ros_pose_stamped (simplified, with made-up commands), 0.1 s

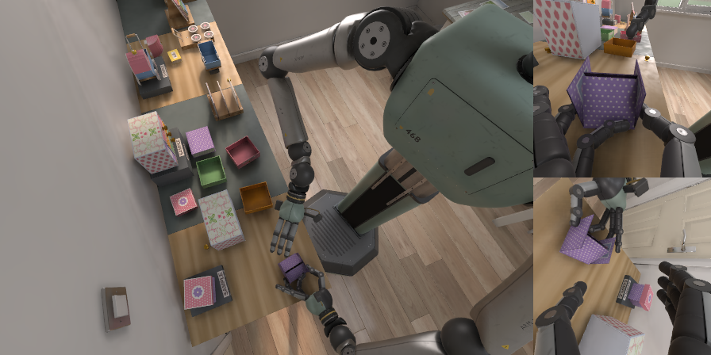R 432 -72 165, 65 52 -56, 50 26 83, 104, tips 0 -62 146, 23 60 147, 0 60 147, -23 60 147. L 429 42 37, -12 -93 -35, -99 12 1, 74, tips 0 29 144, 23 -99 132, 0 -63 146, -23 5 135. Base. Camera 545 -3 1003, -22 -32 -92, -81 58 -1
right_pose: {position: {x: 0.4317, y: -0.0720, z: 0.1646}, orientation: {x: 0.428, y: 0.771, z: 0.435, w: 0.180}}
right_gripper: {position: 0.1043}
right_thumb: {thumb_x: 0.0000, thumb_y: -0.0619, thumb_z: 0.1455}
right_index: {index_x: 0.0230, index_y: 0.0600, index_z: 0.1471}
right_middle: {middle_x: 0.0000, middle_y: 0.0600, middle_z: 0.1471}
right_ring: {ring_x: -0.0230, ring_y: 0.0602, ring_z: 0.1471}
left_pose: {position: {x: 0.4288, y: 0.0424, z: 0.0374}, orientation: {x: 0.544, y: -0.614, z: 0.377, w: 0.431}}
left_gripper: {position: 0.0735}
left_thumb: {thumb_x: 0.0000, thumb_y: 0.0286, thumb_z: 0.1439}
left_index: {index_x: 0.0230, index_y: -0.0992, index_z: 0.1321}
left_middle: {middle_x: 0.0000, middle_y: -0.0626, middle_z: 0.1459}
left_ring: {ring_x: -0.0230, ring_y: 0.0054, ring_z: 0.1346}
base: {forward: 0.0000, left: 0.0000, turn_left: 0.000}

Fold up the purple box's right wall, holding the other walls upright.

right_pose: {position: {x: 0.4453, y: -0.0957, z: 0.2000}, orientation: {x: 0.529, y: 0.713, z: 0.426, w: 0.173}}
right_gripper: {position: 0.1055}
right_thumb: {thumb_x: 0.0000, thumb_y: -0.0632, thumb_z: 0.1454}
right_index: {index_x: 0.0230, index_y: 0.0606, index_z: 0.1470}
right_middle: {middle_x: 0.0000, middle_y: 0.0606, middle_z: 0.1470}
right_ring: {ring_x: -0.0230, ring_y: 0.0606, ring_z: 0.1471}
left_pose: {position: {x: 0.4289, y: 0.0429, z: 0.0373}, orientation: {x: 0.545, y: -0.613, z: 0.377, w: 0.431}}
left_gripper: {position: 0.0587}
left_thumb: {thumb_x: 0.0000, thumb_y: 0.0104, thumb_z: 0.1383}
left_index: {index_x: 0.0230, index_y: -0.0984, index_z: 0.1321}
left_middle: {middle_x: 0.0000, middle_y: -0.0363, middle_z: 0.1476}
left_ring: {ring_x: -0.0230, ring_y: 0.0038, ring_z: 0.1358}
base: {forward: 0.0000, left: 0.0001, turn_left: 0.000}
